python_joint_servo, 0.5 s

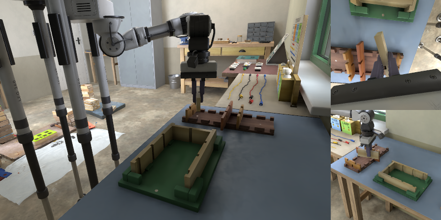R joints -22 101 90 117 80 86 -1, 588 -262 112, 0 1 -100, -100 7 0, 11. Torso joints 587. Base. Camera 520 -923 320, -6 94 -35, 100 5 -4
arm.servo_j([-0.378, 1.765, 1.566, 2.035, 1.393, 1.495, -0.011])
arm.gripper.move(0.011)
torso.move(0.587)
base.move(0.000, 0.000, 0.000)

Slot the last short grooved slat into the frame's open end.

arm.servo_j([0.007, 1.800, 1.634, 1.814, 1.362, 1.455, -0.718])
arm.gripper.move(0.000)
